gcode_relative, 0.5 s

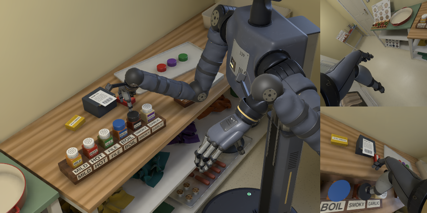R 494 -293 142, 1 0 -100, 13 -99 0, 67, tips 14 5 124, 24 87 125, 6 88 125, -10 40 64, -22 40 59. L 373 440 463, 0 0 -100, -100 0 0, 96, tips 15 12 123, 21 -106 124, 4 -106 125, -13 -107 122, -28 -104 102. Base. Camera 692 1162 1238, -18 -77 -61, -96 28 -6

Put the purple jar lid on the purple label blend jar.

T1 G91 G1 X-81.7 Y-108.7 Z0.3 A0.0 B0.0 C-4.0 S67.8
T1 M100 (ring) 0.1 -0.1 1.2
